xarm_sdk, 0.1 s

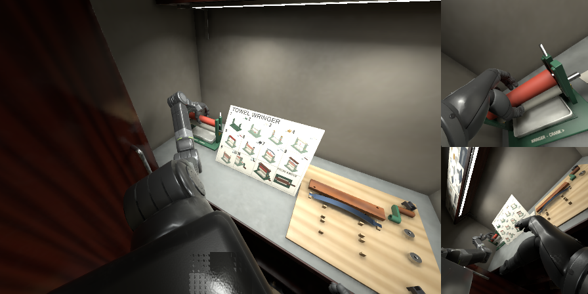R 197 -21 182, -28 96 6, 96 27 3, 96, tips 15 -12 123, 21 106 124, 4 106 125, -13 107 122, -28 104 102. L 283 805 139, 23 13 -97, -83 -50 -26, 49, tips 15 -15 124, 24 -78 125, 6 -79 125, -10 -41 63, -22 -40 57. Base. Head 63 41. Camera 26 78 588, 34 67 -66, 89 -45 0
right.set_servo_cartesian([196.9, -20.6, 181.6, 28.9, -86.1, -102.9])
right.set_gripper_position(850)
right.move_thumb(15.0, -12.0, 123.1)
right.move_index(21.1, 105.7, 124.2)
right.move_middle(4.0, 106.3, 125.3)
right.move_ring(-12.5, 106.7, 121.6)
right.move_little(-28.1, 104.4, 102.2)
left.set_servo_cartesian([283.4, 805.3, 139.2, -164.9, -0.5, -59.1])
left.set_gripper_position(432)
left.move_thumb(14.7, -14.7, 124.0)
left.move_index(24.0, -78.3, 125.4)
left.move_middle(6.4, -78.6, 125.2)
left.move_ring(-9.9, -40.9, 63.2)
left.move_little(-21.8, -40.0, 56.6)
base.move(0.0, 0.0, 0.0)
head.move(63.0, 41.3)

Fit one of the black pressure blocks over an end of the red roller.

right.set_servo_cartesian([196.9, -20.6, 181.8, 27.8, -85.9, -101.8])
left.set_servo_cartesian([283.2, 806.1, 166.0, -164.8, -0.4, -59.1])
left.set_gripper_position(421)
left.move_thumb(14.6, -15.1, 123.8)
left.move_index(23.5, -78.1, 125.6)
left.move_middle(6.6, -78.0, 125.0)
left.move_ring(-9.9, -40.8, 64.5)
left.move_little(-21.6, -39.7, 58.2)
base.move(0.1, 0.0, 0.0)
